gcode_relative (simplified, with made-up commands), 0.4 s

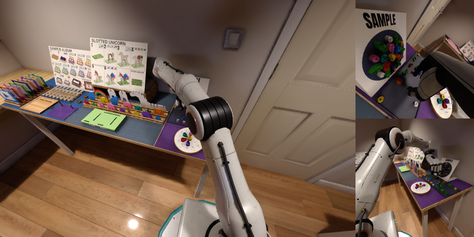R 640 275 65, -1 0 -100, 12 -99 0, 26, tips 22 34 176, 21 99 178, 9 62 105, -14 57 94, -31 56 84. Camera 20 178 610, 68 17 -71, 25 -97 0

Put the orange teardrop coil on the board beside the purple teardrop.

G91 G1 X27.8 Y9.7 Z-15.2 A-0.1 B-0.1 C1.4 S25.2
